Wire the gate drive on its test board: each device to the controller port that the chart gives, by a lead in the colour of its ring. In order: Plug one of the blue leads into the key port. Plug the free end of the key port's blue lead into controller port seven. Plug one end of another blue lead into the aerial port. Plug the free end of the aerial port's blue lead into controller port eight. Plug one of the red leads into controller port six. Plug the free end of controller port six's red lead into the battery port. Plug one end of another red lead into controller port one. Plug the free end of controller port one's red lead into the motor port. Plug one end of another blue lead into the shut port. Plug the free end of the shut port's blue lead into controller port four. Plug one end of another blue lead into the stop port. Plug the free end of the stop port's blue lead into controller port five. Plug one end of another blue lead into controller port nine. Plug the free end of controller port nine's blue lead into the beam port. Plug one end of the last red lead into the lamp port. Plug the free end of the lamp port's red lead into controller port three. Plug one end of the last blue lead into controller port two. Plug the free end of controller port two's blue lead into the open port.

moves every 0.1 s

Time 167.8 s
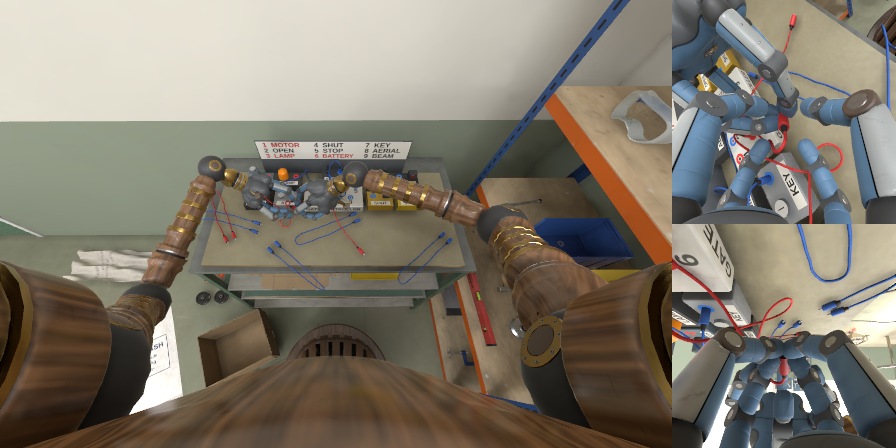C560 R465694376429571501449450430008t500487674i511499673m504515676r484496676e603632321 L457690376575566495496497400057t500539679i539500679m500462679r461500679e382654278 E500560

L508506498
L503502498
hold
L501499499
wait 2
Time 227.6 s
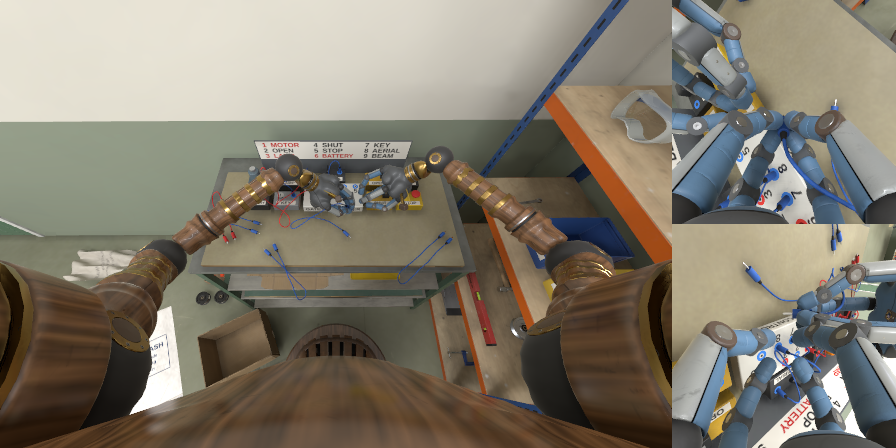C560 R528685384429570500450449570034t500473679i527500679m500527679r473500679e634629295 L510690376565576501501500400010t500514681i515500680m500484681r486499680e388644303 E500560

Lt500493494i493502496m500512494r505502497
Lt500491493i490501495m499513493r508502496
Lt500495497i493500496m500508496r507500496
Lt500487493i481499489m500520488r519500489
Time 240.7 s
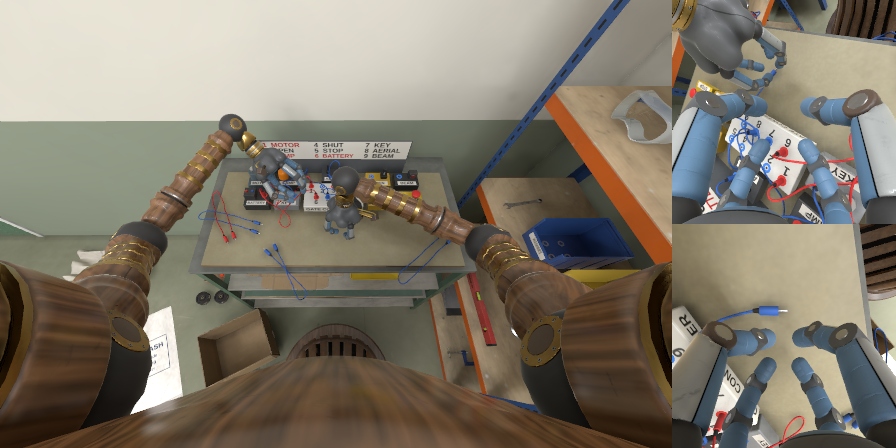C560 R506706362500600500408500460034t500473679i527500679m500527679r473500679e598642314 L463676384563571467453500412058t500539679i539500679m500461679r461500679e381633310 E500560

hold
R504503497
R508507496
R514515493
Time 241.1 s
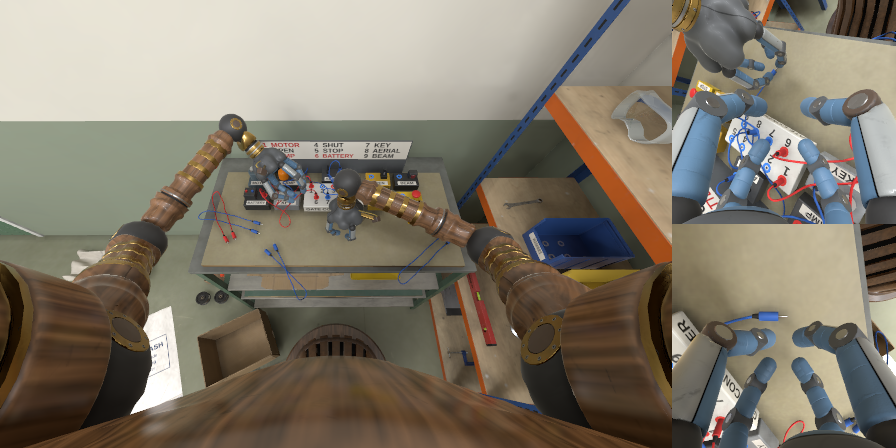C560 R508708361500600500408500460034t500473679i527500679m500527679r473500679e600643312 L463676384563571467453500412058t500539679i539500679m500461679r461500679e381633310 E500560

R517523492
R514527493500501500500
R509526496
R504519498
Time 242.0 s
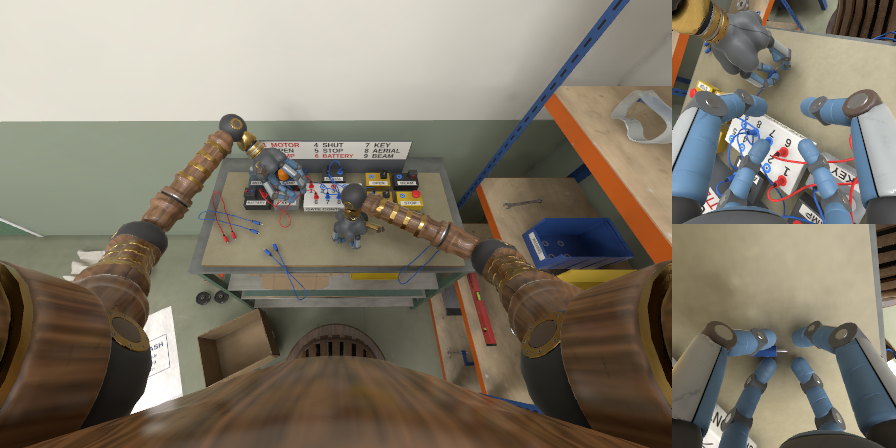C560 R513721359500600500408500461033t500474679i527499679m500526679r473500679e602647305 L463676384563571467453500412058t500539679i539500679m500461679r461500679e381633310 E500560

Rt500511500i489501500m500489500r511500500
Rt500502499i495500498m500495498r504500498
R501500499t500506497i490500495m500490495r510500495
Rt500508495i488500493m500488493r513499492
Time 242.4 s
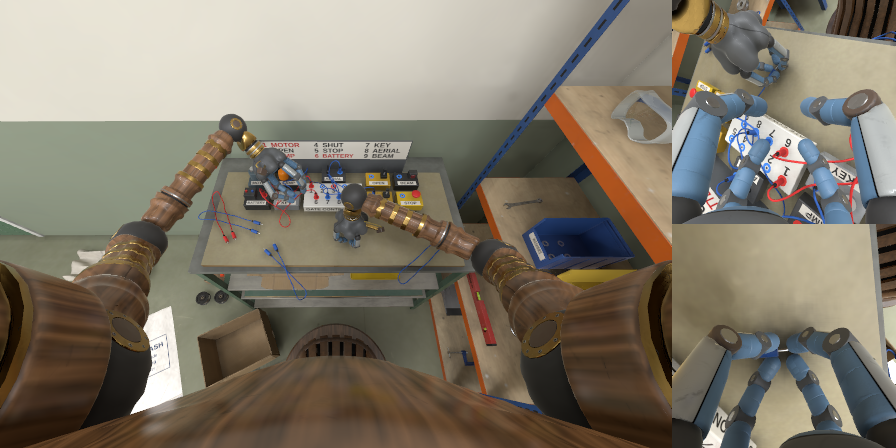C560 R513721359500600500408500461016t500480678i516500676m500516676r481501677e603647305 L463677384563571467453500412058t500539679i539500679m500461679r461500679e381633310 E500560

Ri489500494m500489494
Rr510497495
Rt500506497r510495495
R501498499r510494495
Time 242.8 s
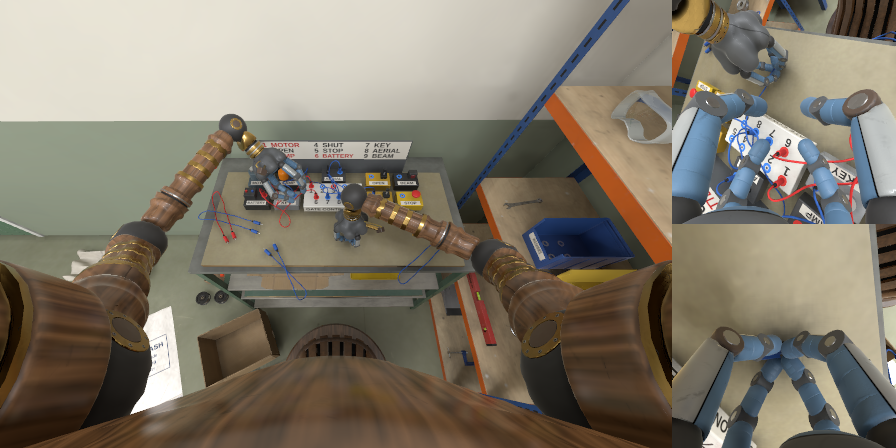C560 R513721359500600500408500461007t500483677i510498673m499510673r483503677e603647305 L463676384563571467453500412058t500539679i539500679m500461679r461500679e381633310 E500560

R501495499
R500488499501498501500r510493495
R500471499503489505500
R499456500507479509500
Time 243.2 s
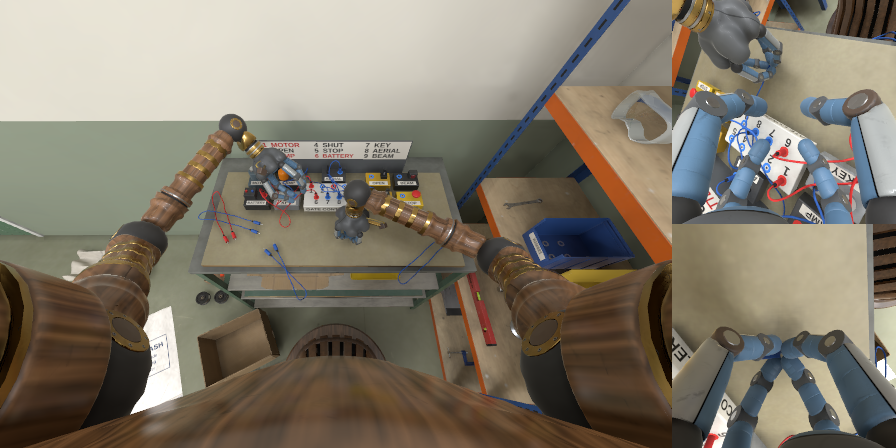C560 R513712359495600503413497451007t500483677i510498673m499510673r483503677e606645305 L463677384563571467453500412058t500539679i539500679m500461679r461500679e381633310 E500560

R494454503511469513500
R487461505515463515500
R480471508518461514500
R475479511521461513500
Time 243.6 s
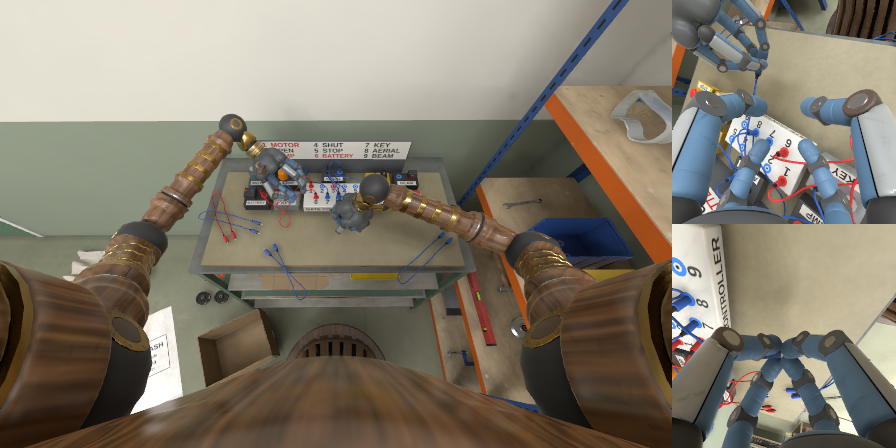C560 R505697363470594517452501412007t500483677i510498673m499510673r482503677e618637305 L463676384563571467453500412058t500539679i539500679m500461679r461500679e381633310 E500560

R470487514525463512500
R467494515527464511500t500507497r511492495
R465498516528467509500
R465500517528472508500
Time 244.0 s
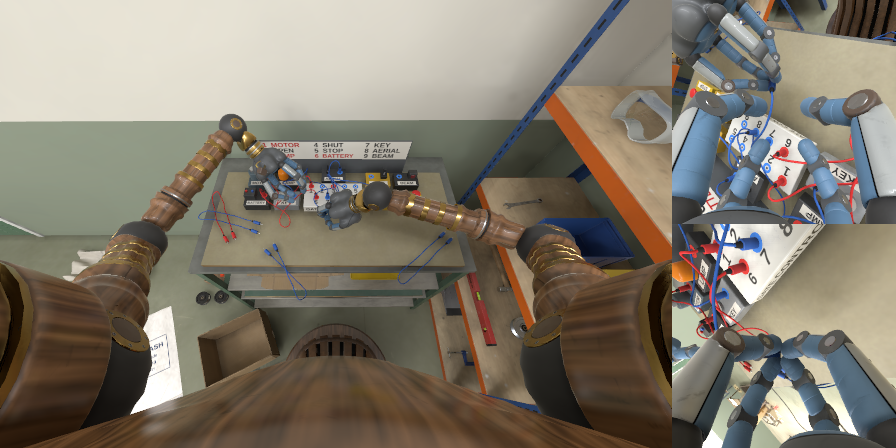C560 R489694371446579529499534406007t500483677i510498673m499510673r482503678e623631307 L463676384563571467453500412058t500539679i539500679m500461679r461500679e381633310 E500560

R471500513522481506500
R480500508513489503500
R490500504506495502500
hold
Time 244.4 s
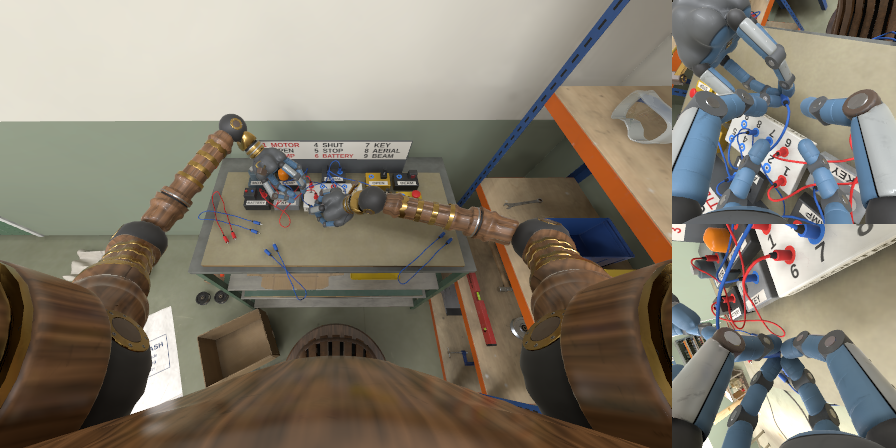C560 R482694374438571533511550414007t500483677i510498673m499510673r482503678e621630310 L463677384563571467453500412058t500539679i539500679m500461679r461500679e381633310 E500560

R500500499501500501500t500508496r511491494
hold
hold
hold
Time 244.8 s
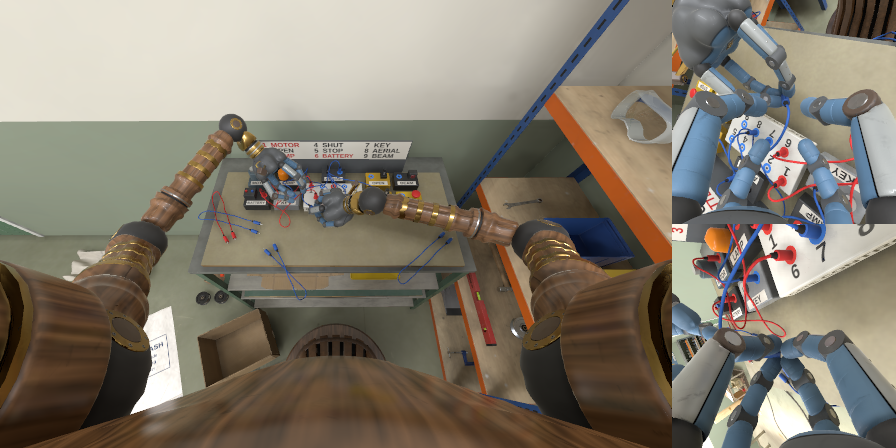C560 R482694375437570534511550414007t500483677i510498673m499510673r482502678e621630310 L463676384563571467453500412058t500539679i539500679m500461679r461500679e381633310 E500560

hold
hold
hold
hold
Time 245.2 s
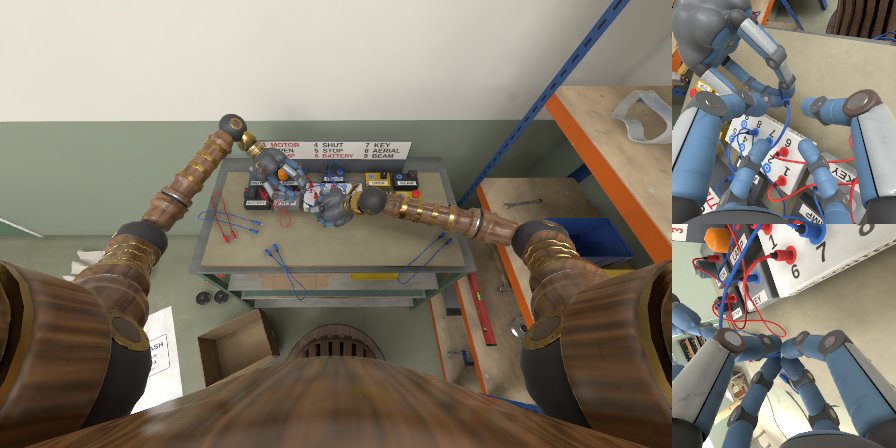C560 R482694375438570534511550414007t500483677i510498673m499510673r482502678e621630310 L463676384563571467453500412058t500539679i539500679m500461679r461500679e381633310 E500560

hold
hold
hold
L503503496500499500500
L507508493501498500500
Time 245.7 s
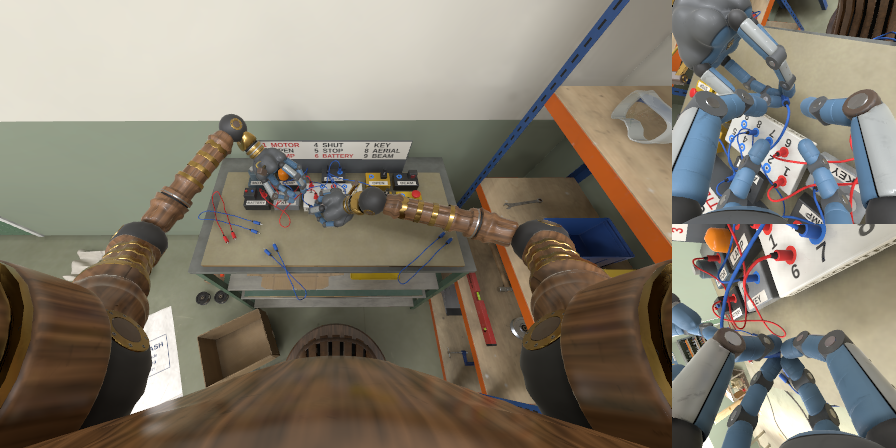C560 R482694374437570534511550414007t500483677i510498673m499510673r482502678e621630310 L464677384563571467454500411058t500539679i539500679m500461679r461500679e381633309 E500560

L514517488504496498500
L519523484506494497500
L521524484505494498500
L520521489503496499500
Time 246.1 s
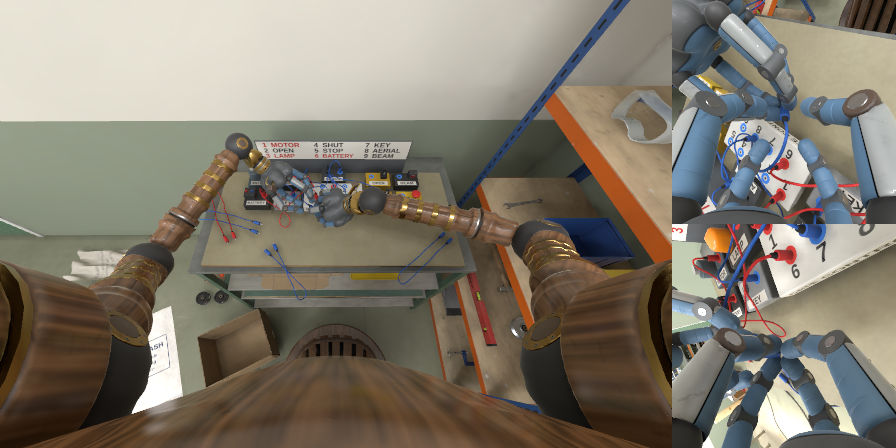C560 R482694375437570534511550414007t500483677i510498673m499510673r482502678e621630310 L471686379567571477461507408058t500539679i539500679m500461679r461500679e383644299 E500560

L515514494
R500500500 L508508497
hold
hold
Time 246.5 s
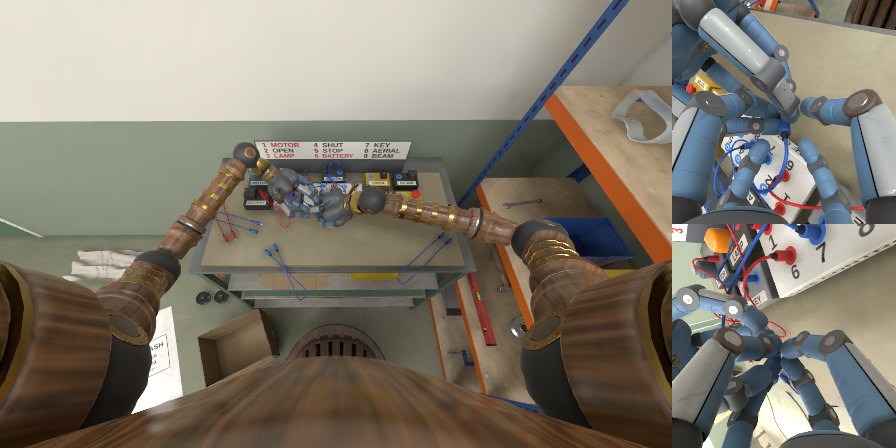C560 R481694375437570534511550414007t500483677i510498673m499510673r482502678e620630310 L475691378567570478462508408058t500539679i539500679m500461679r461500679e385646297 E500560

hold
hold
Li489500501r511500501
L501499499
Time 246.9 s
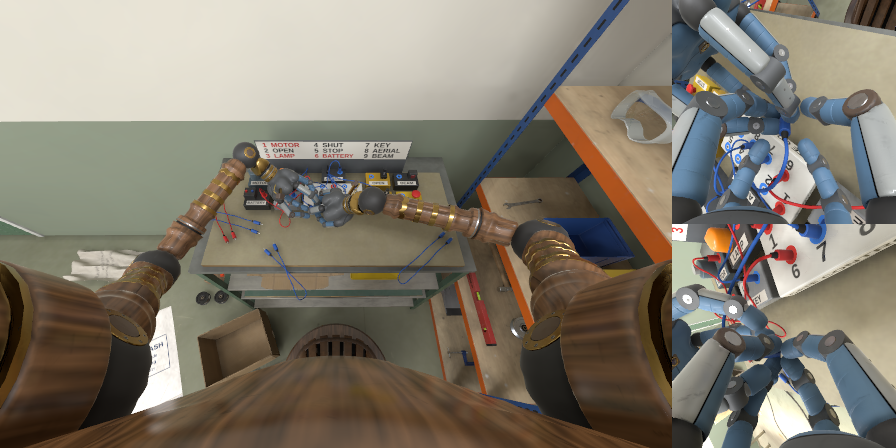C560 R482694375437570534511550414007t500483677i510498673m499510673r482502678e621630310 L475691378567571478462508408058t500539679i538500679m500461679r463500679e386646297 E500560

Li489500501r511500501
Li489500500r511500500
Li489500500r511500500
Li489500500r511500500
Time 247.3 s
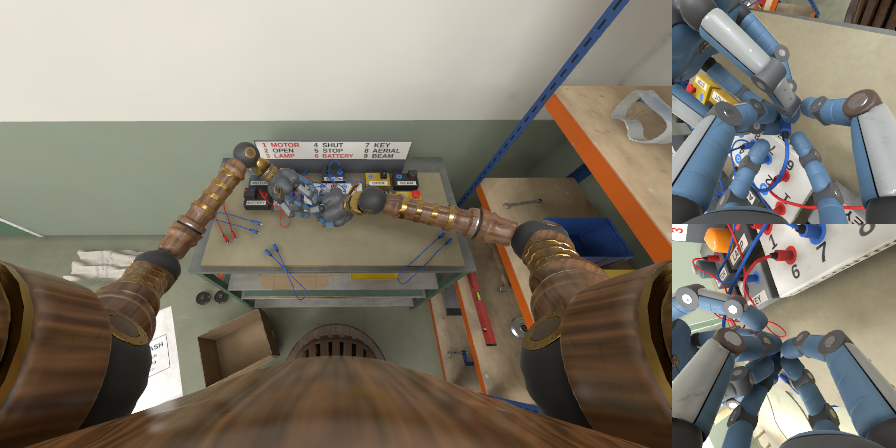C560 R482694375437570534511550414007t500483677i510498673m499510673r482502678e621630310 L475691378567571478462508408058t500539679i524500681m500461679r477500681e386646297 E500560

Li489500498r511500498
hold
Rt500506496
Li496500499r507500497
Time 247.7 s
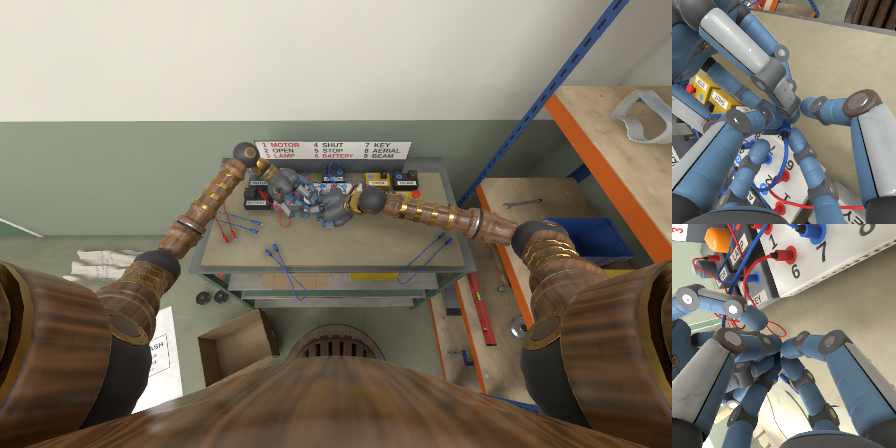C560 R482694375437570534511550414007t500483677i510498673m498510673r482502678e621630310 L475691378567571478462508408058t500539679i515500680m500461679r484500680e386646297 E500560

Li494500498r510500496
Li491499497r513500494
Rt500505497i497501499m501497499r508496495 Li489499495r514500493
Rt500502499i499500500m500499500r503498499 Li486499494r515501492
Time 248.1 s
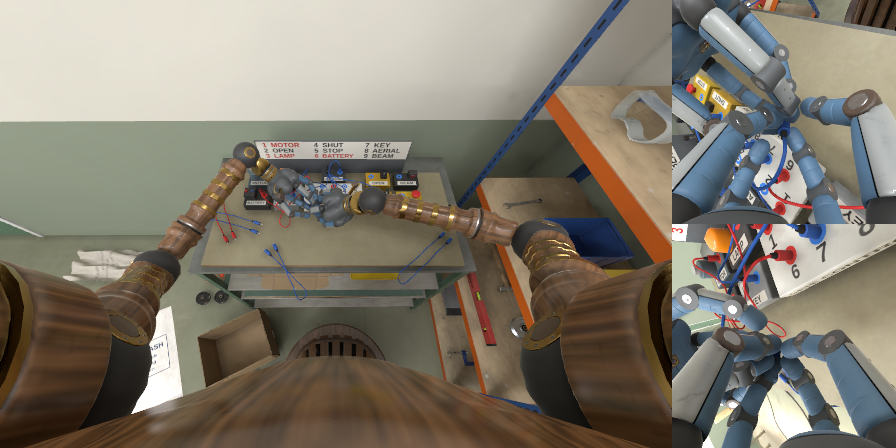C560 R482694375437570534511550414007t500483677i510498673m498509673r482502677e621630310 L475690378567570478462508408058t500539679i515500681m500461679r486500680e386646297 E500560

Rt500499500i501500500m500501500r499500500 Li484499492r516501490
Ri502500500m500502500 Li482499489r517501489
Rt500498500i502500500m500502500r498499500
Rt500497500i503500500m500503500r498499500
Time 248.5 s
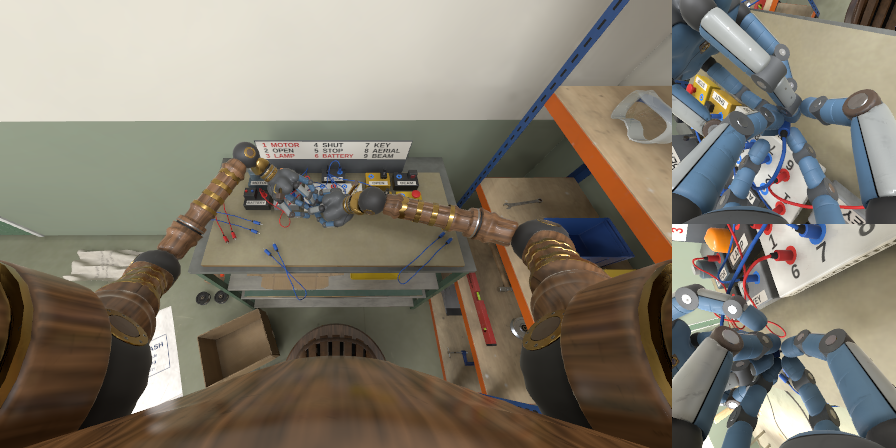C560 R482694375437570534511550414011t500481677i512498673m498511673r481503678e621630310 L475690378567571478462508408058t500539679i514500680m500461679r486500680e386646297 E500560

Rt500494500i506501501m501506501r494499500 Li498500498r502500499
Rt500493500i509501503m501510503r493498500 Li497500498r504500499
Rt500495501i510502504m501511504r494498501 Li495500496r505500498
Ri508501504m501509504r497498501 Li492500495r508500496
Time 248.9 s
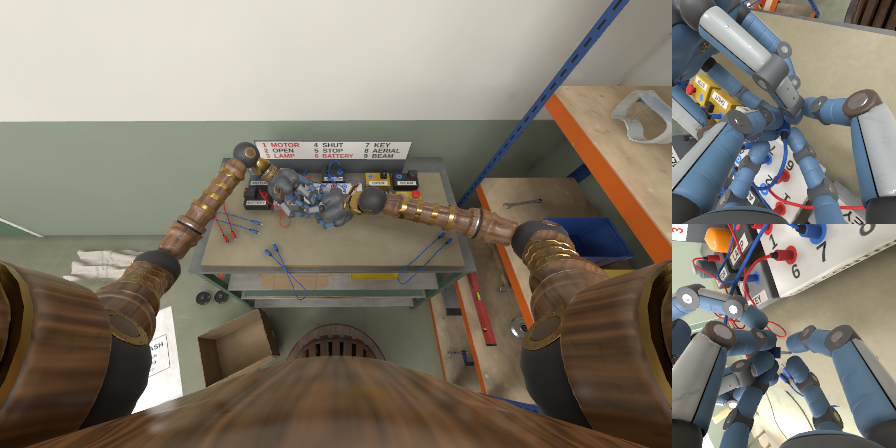C560 R482694375437570534511550414027t500474678i520499676m499520676r475501678e621630310 L475691378567571478462508408058t500539679i515500680m500461679r485500681e386646297 E500560

Ri506501503m501506503 Li490500495r511500495
R501500498r499499501 Li488500495r513500493
R503500497m500502501
R509498494
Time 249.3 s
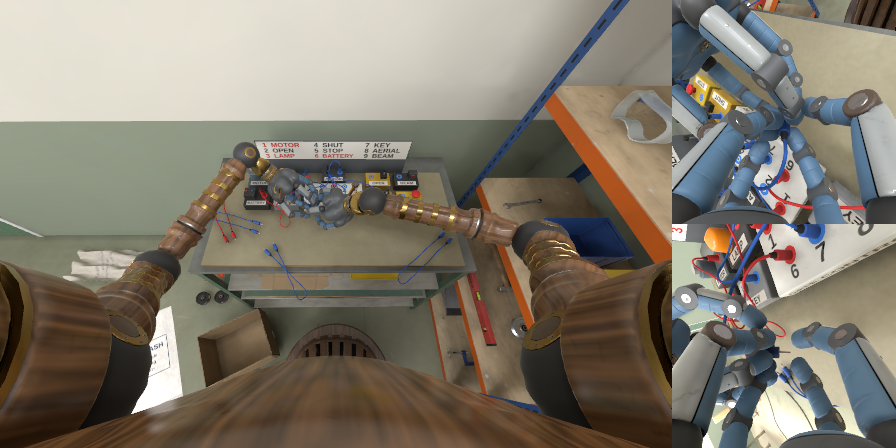C560 R482694374437570534511550414033t500473678i526500679m500526678r473500679e621630310 L475691378567571478462508408058t500539679i514500680m500461679r486500680e386646297 E500560

R514494491i501500500
R512489485
R507484479
R505483477
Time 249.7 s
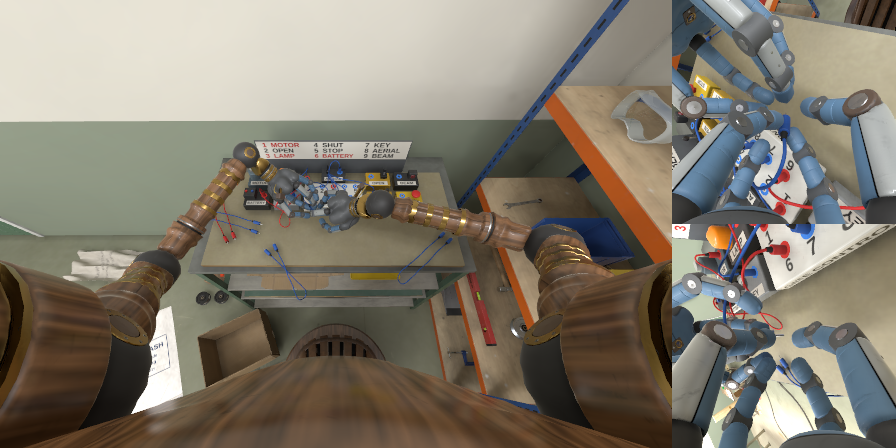C560 R486691370437570534510551414034t500473678i526500679m500526679r473500679e627629305 L475690378568570478462508408058t500539679i514500680m500461679r486500680e385646297 E500560

R504484479e507500492
R502490487
hold
hold
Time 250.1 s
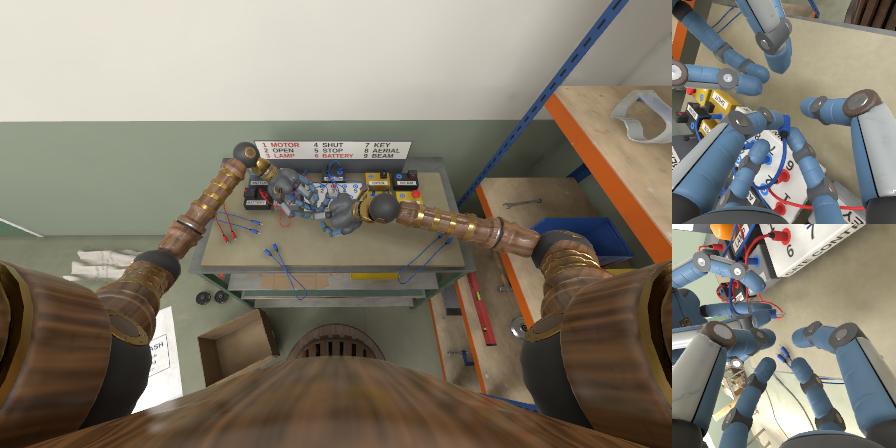C560 R488686363438570534510550414034t500473678i526500679m500526679r473500679e629629303 L475690378567571478462508408058t500539679i514500680m500461679r486500680e385646297 E500560

hold
Lt500486500i497500498m500511501r503500498
Lt500486503i495500497r504500497
Lt500486503i494500496m500511501r506500496
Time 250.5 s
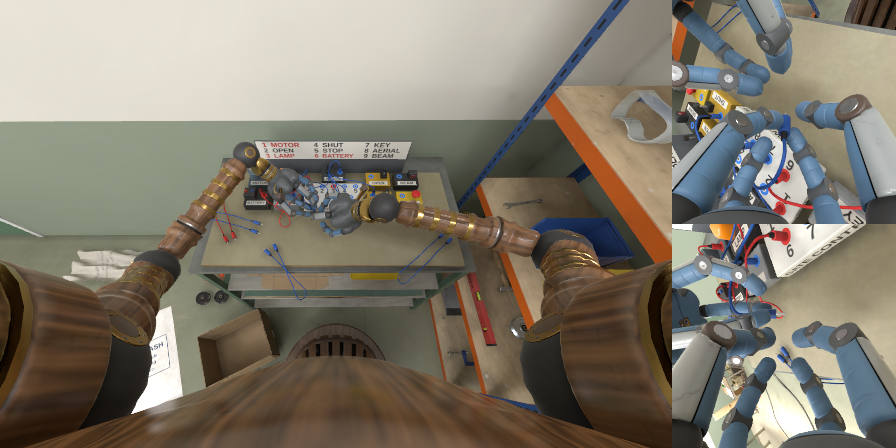C560 R488686363437570534511550414034t500473678i526500679m500526679r473500679e629629303 L475690378567571478462508408042t500529680i515500680m500468680r485500680e385646297 E500560

Lt500483498i491500494m500511500r509500494
Li490500494m500511500r512500493
Li488500494m500511500r514500493
Lt500494498i487501494m500511498r516500492
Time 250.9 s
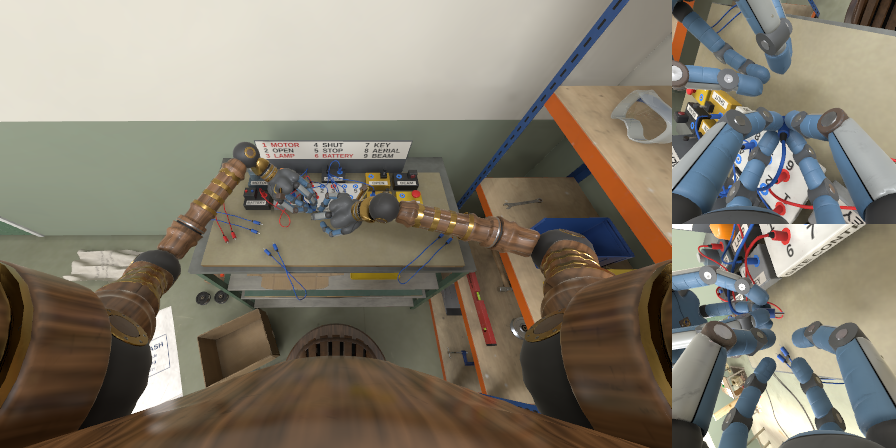C560 R488686363437570534511550414034t500473678i526500679m500526679r473500679e629629303 L475690378567571478462508408016t500515680i514499679m500480681r486499679e385646297 E500560

hold
hold
Lt500497498i497502499m500505498r502502499
Lt500495497i495503498m500509497r504503499
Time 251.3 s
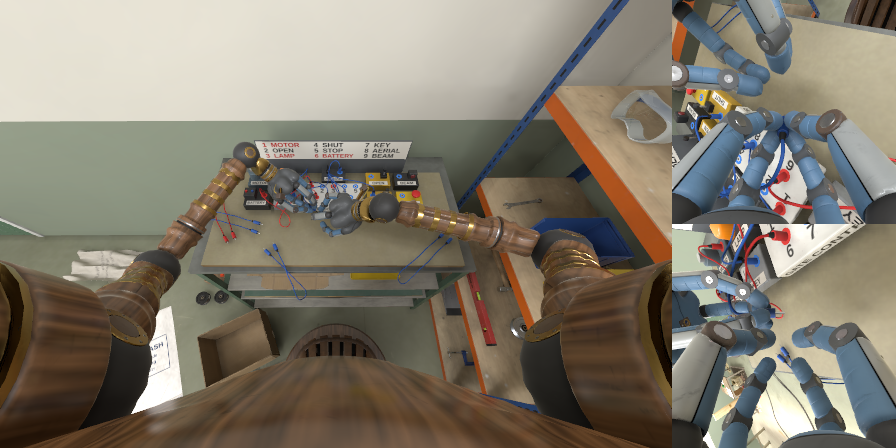C560 R488686363437570534511550414034t500473678i526500679m500526679r473500679e629629303 L475690378567571478462508408011t500515680i515499680m500484680r486499680e385646297 E500560

Lt500493496i493503497m500511496r506504498
Lt500494497i492500496m500507496r508500496
Lt500485492i480499489m500518489r520499488
Lt500477486i470499479m500528480r530499479
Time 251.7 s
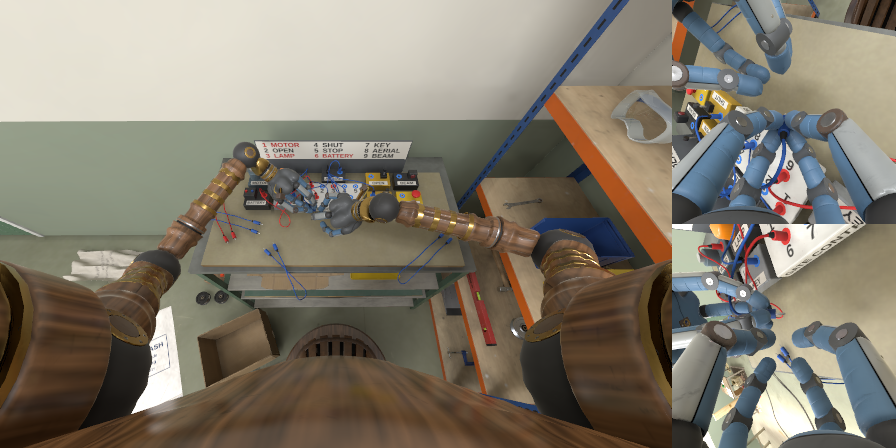C560 R488686363437570534511550414034t500473678i526500679m500526679r473500679e629629303 L475690378567571478462508408009t500515680i514500680m500486680r486500680e385646297 E500560

Lt500475484i466500476m500532477r533500476
Li467501476m500532476r533501476
Lt500477485
hold
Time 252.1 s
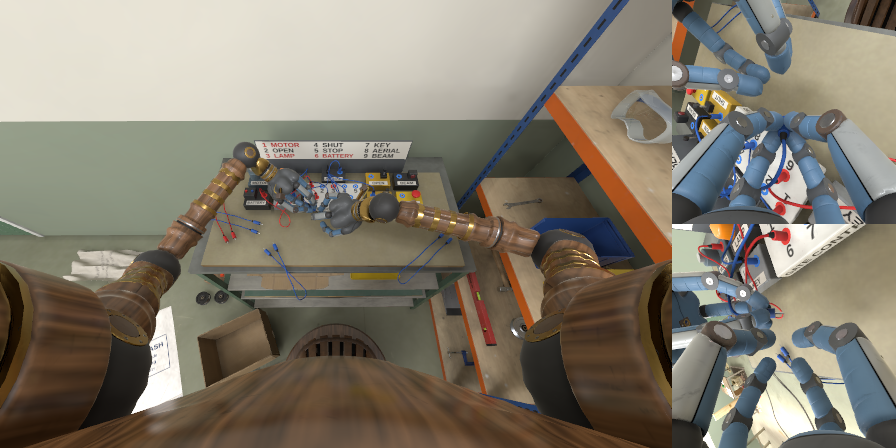C560 R488686363437570534511550414034t500473678i526500679m500526679r473500679e629629303 L475690378567571478462508408007t500514680i513499679m500487679r487499679e385646297 E500560

hold
L503493501499498502500e498492509
L507487507497495505500
L518486520494489513500
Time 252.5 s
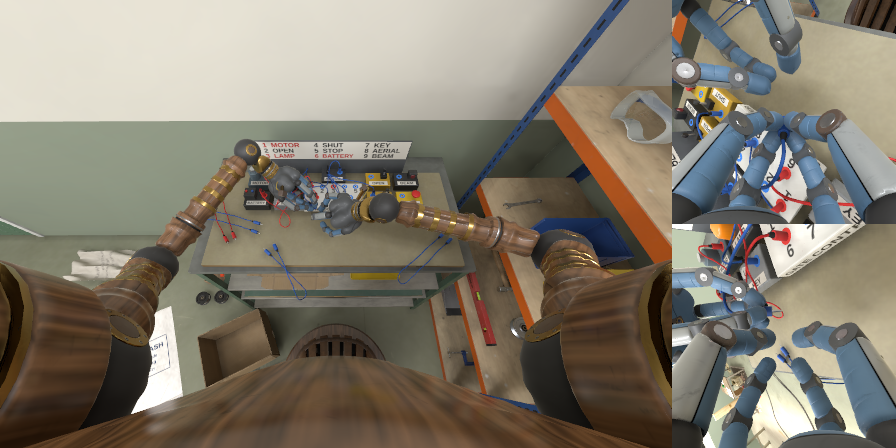C560 R488686363437570534511550414034t500473678i526500679m500526679r473500679e629629303 L476688379566572479465505407007t500514680i513499679m500487679r487499679e385644300 E500560

L529488532492482520500
L534491537492477523500e533479549
L533494536493473524500e540480546
L533496534494470525500
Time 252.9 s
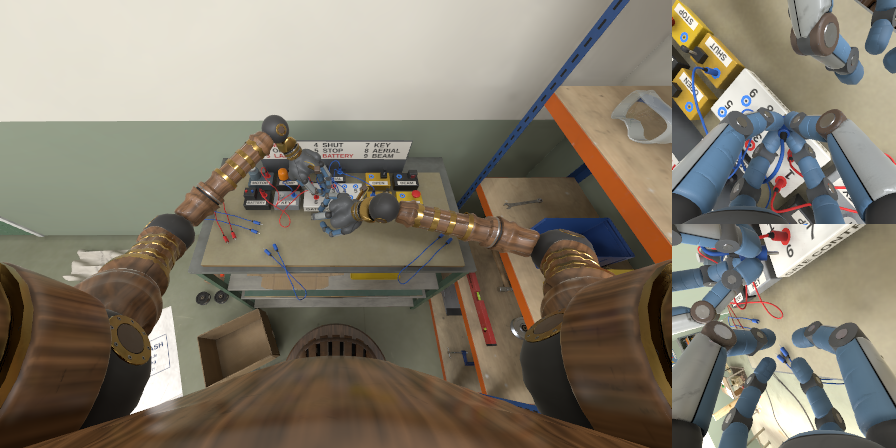C560 R487686363438571534511550414034t500473678i526500679m500526679r473500679e629629302 L488685394545588486498485401007t500514680i513499679m500487679r487499679e396634319 E500560

L533495535497468525500
L532497534500468524500
L531500534502470522500
L529506533504472519500
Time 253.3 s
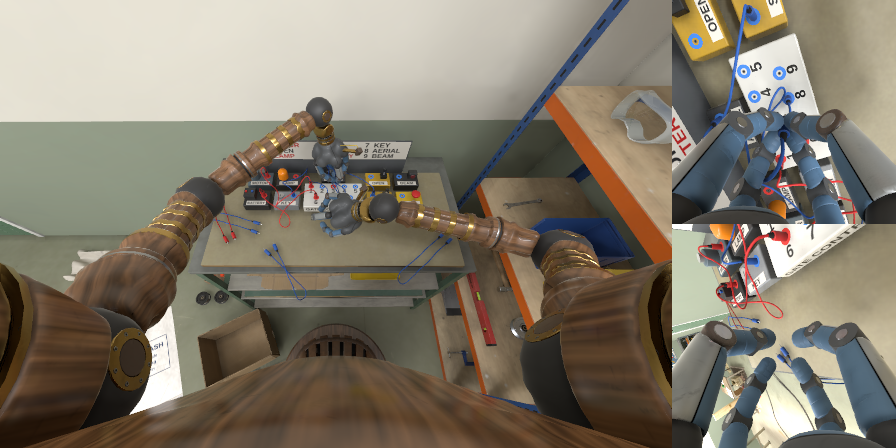C560 R487686363437570534511550414034t500473678i526500679m500526679r473500679e629629302 L501685410515599496547490412007t500514680i513499679m500487679r487499679e418621337 E500560

L525520529505475516500e560479520
L518532523506479513500e555487511
L507530512505488508500
L500520503
